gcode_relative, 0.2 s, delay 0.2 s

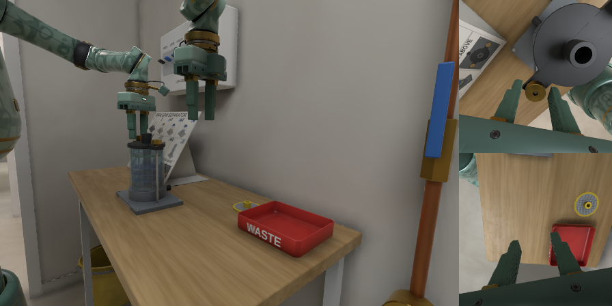R 442 -237 248, 0 0 -100, 95 30 0, 42. L 413 73 185, -1 -1 -100, -86 -51 1, 37. Base. Camera 177 -655 240, 63 77 -14, 78 -63 3

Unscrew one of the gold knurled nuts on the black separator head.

T2 G91 G1 X-0.7 Y0.4 Z-0.1 A-0.1 B0.2 C13.8 S0.0
